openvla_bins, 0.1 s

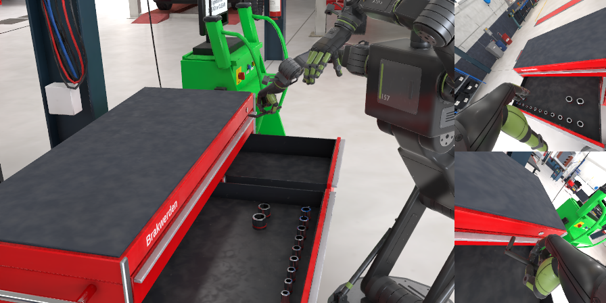R 154 -144 2043, 3 92 38, -63 -28 72, 0, tips 17 35 106, 20 55 108, 6 45 63, -10 43 56, -22 42 51. L 273 -216 1497, 3 92 38, 87 -22 45, 96, tips 15 12 123, 21 -106 124, 4 -106 125, -13 -107 122, -28 -104 102. Camera 1606, -3 -92 -38

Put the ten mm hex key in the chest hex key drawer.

132 144 135 129 133 130 0 128 128 128 128 128 128 128 128 128 128 128 128 128 128 128 128 128 128 128 128 128 255 128 128 128 128 128 128 128 128 128 128 128 128 128 128 128
